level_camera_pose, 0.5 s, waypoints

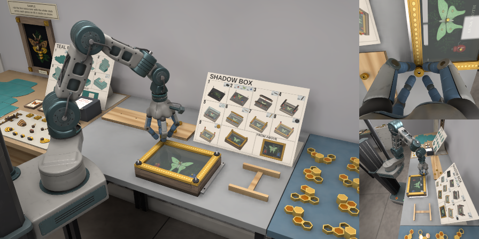R -99 762 1258, 0 100 0, -98 0 -21, 31, tips 0 -25 157, 25 0 157, 0 25 157, -25 0 157. Base. Camera 846, -2 48 88, 100 4 0
R475690565500600500402500479031t500500500i500500500m500500500r500500500 B500500500

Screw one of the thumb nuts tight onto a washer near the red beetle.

R475691564500600500400500490021t500502500i496500499m500495500r508500500
